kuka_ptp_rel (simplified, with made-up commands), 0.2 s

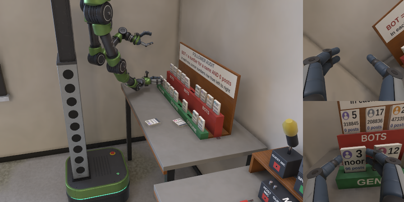R joints -49 19 36 18 37 75, 577 164 86, 100 -2 1, -2 -100 0, 53, tips 0 -34 145, 12 36 147, -12 36 147. L joints 40 -5 125 60 -90 -8, 548 360 375, 99 -9 6, -2 -67 -74, 65, tips 0 42 145, 12 -41 147, -12 -41 147. Torso joints 712. Base. Camera -63 -1709 824, 26 87 -43, 96 -28 1

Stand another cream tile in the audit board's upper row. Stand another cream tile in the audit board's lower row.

R: PTP_REL {A1 -0.01, A2 0.25, A3 -0.56, A4 -0.10, A5 0.30, A6 0.14}
R: GRIP(37.4)
R: SET_thumb({thumb_x 0.0, thumb_y -3.6, thumb_z 1.0})
R: SET_index({index_x 0.0, index_y 3.0, index_z 0.0})
R: SET_middle({middle_x 0.0, middle_y 3.0, middle_z 0.0})
L: GRIP(66.1)
